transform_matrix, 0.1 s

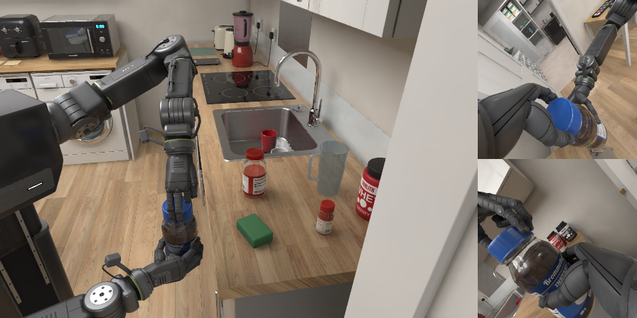R 441 197 129, -46 89 0, 89 46 0, 64, tips 12 1 104, 17 77 105, 3 78 105, -11 80 102, -23 78 91. L 439 200 223, -1 1 -100, -67 74 2, 57, tips 13 -5 105, 20 -75 106, 5 -75 105, -8 -36 47, -18 -35 43. Camera 875 -180 680, -50 70 -51, 81 58 0
right matrix: -0.005 0.887 -0.462 0.441 0.000 0.462 0.887 0.197 1.000 0.004 -0.003 0.129; gripper: 0.064; thumb: 0.012 0.001 0.104; index: 0.017 0.077 0.105; middle: 0.003 0.078 0.105; ring: -0.011 0.080 0.102; little: -0.023 0.078 0.091
left matrix: -0.745 -0.667 -0.008 0.439 -0.667 0.745 0.013 0.200 -0.003 0.015 -1.000 0.223; gripper: 0.057; thumb: 0.013 -0.005 0.105; index: 0.020 -0.075 0.106; middle: 0.005 -0.075 0.105; ring: -0.008 -0.036 0.047; little: -0.018 -0.035 0.043

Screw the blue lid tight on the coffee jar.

right matrix: -0.003 0.771 -0.636 0.442 0.001 0.636 0.771 0.197 1.000 0.002 -0.003 0.131; gripper: 0.049; thumb: 0.014 0.039 0.098; index: 0.017 0.058 0.105; middle: 0.003 0.068 0.104; ring: -0.011 0.074 0.103; little: -0.023 0.077 0.091
left matrix: -0.983 -0.184 -0.003 0.441 -0.184 0.983 -0.005 0.200 0.004 -0.004 -1.000 0.224; gripper: 0.043; thumb: 0.013 -0.042 0.096; index: 0.018 -0.055 0.104; middle: 0.005 -0.056 0.102; ring: -0.009 -0.035 0.047; little: -0.018 -0.034 0.044
